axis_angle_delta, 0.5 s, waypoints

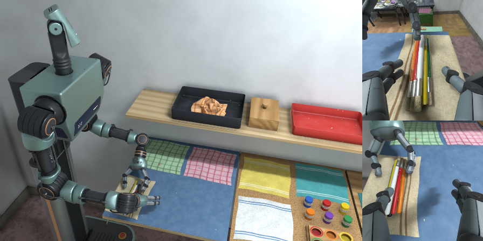R 376 -51 841, 3 75 -66, 100 0 5, 120, tips 0 -69 146, 12 68 147, -12 69 147. L 292 30 809, 6 -80 -59, -100 -1 -9, 79, tips 0 48 145, 12 -47 147, -12 -47 147. Base. Camera 759 -1010 1975, -19 80 -56, 97 24 2

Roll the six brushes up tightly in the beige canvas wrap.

right position: -5.3 -0.9 -0.3; rotation: -0.96 0.27 -0.05 3.5; gripper: 12.1; thumb: 0.0 0.0 0.0; index: 0.0 0.0 0.0; middle: 0.0 -0.1 0.0
left position: -0.3 1.3 0.0; rotation: 0.97 0.20 0.11 5.2; gripper: 9.7; thumb: 0.0 0.8 0.0; index: 0.0 -0.8 0.0; middle: 0.0 -0.8 0.0
base: 0.0 0.0 0.0
